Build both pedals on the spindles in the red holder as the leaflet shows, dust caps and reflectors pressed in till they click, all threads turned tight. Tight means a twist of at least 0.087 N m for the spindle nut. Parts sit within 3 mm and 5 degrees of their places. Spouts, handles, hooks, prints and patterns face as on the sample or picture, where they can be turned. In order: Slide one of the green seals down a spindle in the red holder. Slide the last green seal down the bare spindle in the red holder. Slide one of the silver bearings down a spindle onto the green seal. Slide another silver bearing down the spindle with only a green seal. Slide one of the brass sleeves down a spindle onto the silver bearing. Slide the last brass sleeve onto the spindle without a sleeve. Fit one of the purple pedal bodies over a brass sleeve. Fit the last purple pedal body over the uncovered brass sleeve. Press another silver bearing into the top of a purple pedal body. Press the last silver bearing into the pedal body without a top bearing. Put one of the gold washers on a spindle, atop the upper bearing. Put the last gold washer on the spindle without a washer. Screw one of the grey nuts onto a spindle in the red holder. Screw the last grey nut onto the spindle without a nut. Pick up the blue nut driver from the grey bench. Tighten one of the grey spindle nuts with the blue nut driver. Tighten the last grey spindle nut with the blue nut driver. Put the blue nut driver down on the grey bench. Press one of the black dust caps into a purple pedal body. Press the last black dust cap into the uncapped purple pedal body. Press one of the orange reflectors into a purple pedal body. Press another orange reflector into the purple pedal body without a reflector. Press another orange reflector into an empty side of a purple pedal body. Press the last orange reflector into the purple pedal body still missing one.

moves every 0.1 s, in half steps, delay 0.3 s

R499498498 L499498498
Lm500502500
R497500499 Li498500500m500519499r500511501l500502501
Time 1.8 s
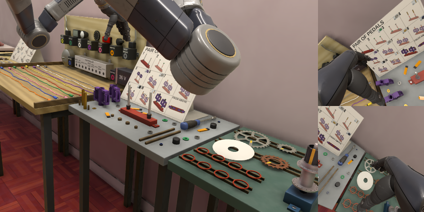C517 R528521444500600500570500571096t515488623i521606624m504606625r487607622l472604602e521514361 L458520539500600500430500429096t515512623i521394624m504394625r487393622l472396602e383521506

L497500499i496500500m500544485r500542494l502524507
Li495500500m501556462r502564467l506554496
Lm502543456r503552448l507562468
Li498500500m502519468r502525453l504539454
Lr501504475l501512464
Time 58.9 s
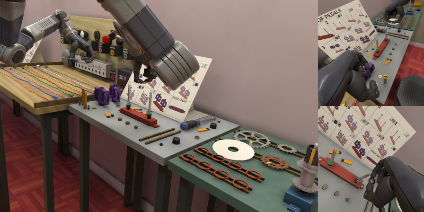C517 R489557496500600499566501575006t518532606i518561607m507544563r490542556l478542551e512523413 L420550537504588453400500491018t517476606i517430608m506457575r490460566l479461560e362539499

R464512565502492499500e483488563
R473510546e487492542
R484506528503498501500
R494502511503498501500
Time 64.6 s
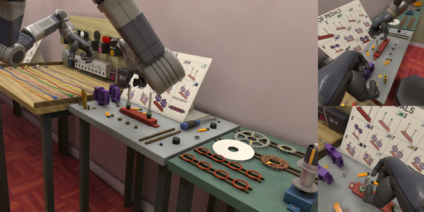C517 R476564518472594521559500581013t517527606i518566608m506543573r490540564l478539558e507527415 L420551537504588453400500491018t517476606i517430608m506457575r490460566l479461560e362539499

R399496511498500496500e469498571
R398510509496500495500e462496572
R404522509e457498565
R411538508498500496500
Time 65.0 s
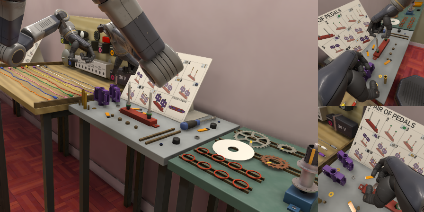C517 R460557520474595519559500581013t518527606i518567608m506543574r490540566l479539559e502527429 L420551537504588453400500491018t517476606i517430608m506457575r490460566l479461560e362539499

R419550507498500496500
R431556505
R443552504499500498500
R460538503499500498500
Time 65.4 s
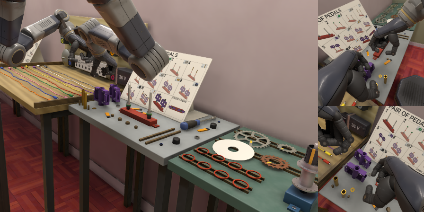C517 R440563523478596517559500580013t518527606i518567608m506543574r490540566l479539559e492527441 L420551537504588453400500491018t517476606i517430608m506457575r490460566l479461560e362539499

R475522502
R488510498
R498502496500500500500
hold
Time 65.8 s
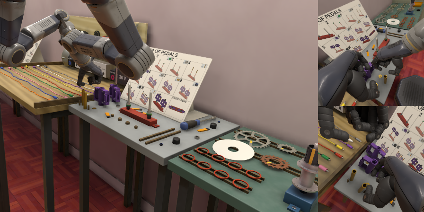C517 R428574524479597516559500580013t518527606i518567608m506543574r490540566l479539559e484528445 L420551537504588453400500491018t517476606i517430608m506457575r490460566l479461560e362539499

hold
R501508497e503496503
R500518496
R503526497
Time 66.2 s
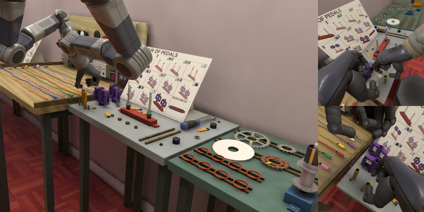C517 R428574524479597515559500580013t518527606i518567608m506543574r490540566l479539559e484528445 L420551537504588453400500491018t517476606i517430608m506457575r490460566l479461560e362539499

R503530497
R503530497
R498526496t500504500i500496500
R498518496t500505500i500495500
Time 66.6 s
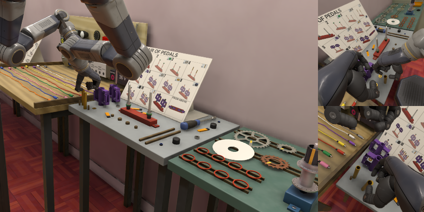C517 R428580524479597515559500580013t518527606i518567608m506543574r490540566l479539559e484529444 L420551537504588453400500491018t517476606i517430608m506457575r490460566l479461560e362539499

R499508498i500495500
R501502497t500503500i501495500
Ri501495500
Rt500502500i501495500
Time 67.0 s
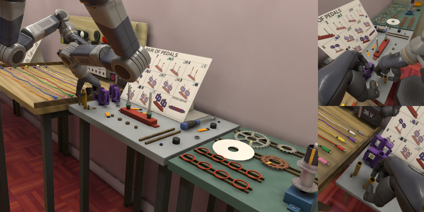C517 R428584524479597515559500581007t518531606i518562608m506543574r490540566l479539559e483530443 L420551537504588453400500491018t517476606i517430608m506457575r490460566l479461560e362539499

Ri499500500
Rt500501499i500498499m500500499
Rt501504498i501495497m500500497r500500497l500500498
Rt501506497i502492496
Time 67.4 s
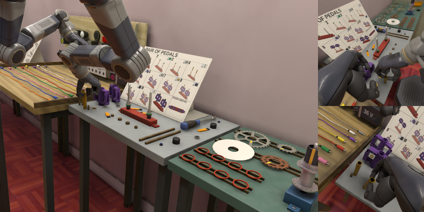C517 R428584524479597515559500581004t517532607i519558608m506543574r490540566l479539559e483530443 L420551537504588453400500491018t517476606i517430608m506457575r490460566l479461560e362539499

Rm500500497r500500497l501500497
R501494497t500507497i501492496m500500497r500500497
R501484497m500500497l501501498
R506474498m500500497r500500497l500500498
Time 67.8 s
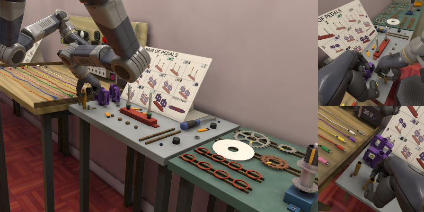C517 R428584524479597515559500581002t518533606i519558608m506543571r490540563l479539557e483530443 L420551537504588453400500491018t517476606i517430608m506457575r490460566l479461560e362539499

R514460497m500500497r500500497l500500498e517490504
R522446495
R530430494m500500497r500501497l500501498
R536420494
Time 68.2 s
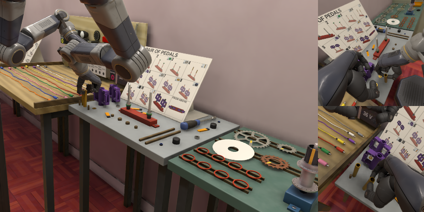C517 R429579524479597516559500580002t518534606i518558608m507544567r490540560l479540554e485529443 L420551537505588453400500491018t517476606i517430608m506457575r490460566l479461560e362539499

R539414495502500499500e534480503
R542414496m500501498r500501499l500501498e535476507
R547422494e533478502
R553434491
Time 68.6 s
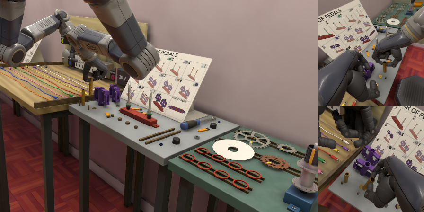C517 R437562523479596516559499580002t517534606i518558608m507544565r490541557l479541552e491526443 L420551537505588453400500491018t517476606i517430608m506457575r490460566l479461560e362539499

R565452491m500501499r499501499
R576468491501500497500
R587484490e540496455
R591494491e539496447
